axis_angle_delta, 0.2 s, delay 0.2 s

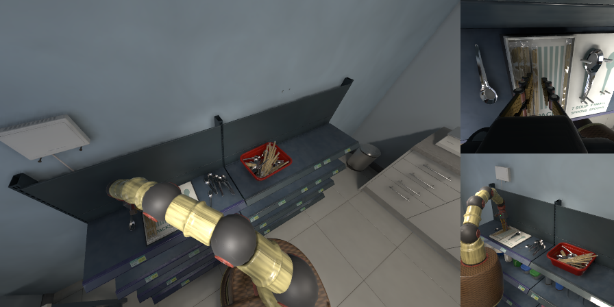R 500 575 41, 0 -18 -98, 28 -95 17, 20. Base. Camera 56 186 956, 65 -14 -75, -20 -98 1

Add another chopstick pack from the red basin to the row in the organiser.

position: 0.0 0.0 2.6; rotation: -0.03 0.36 -0.93 0.1
base: 0.0 0.0 0.0
